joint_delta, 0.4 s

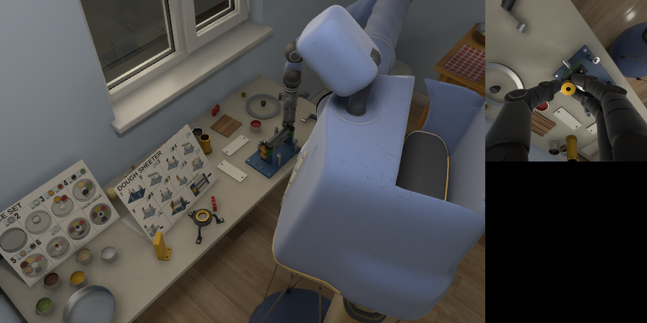R joints 60 98 -101 115 -50 -13 -10, 347 -693 157, 1 0 -100, -38 93 -1, 16, tips 0 -20 177, 15 18 178, -15 20 179. Torso joints 911. Base. Camera 46 692 1523, 23 -60 -77, -93 -35 0

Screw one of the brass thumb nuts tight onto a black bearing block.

R529501475501491496937496t500502499i500500500m500496499 B500500500
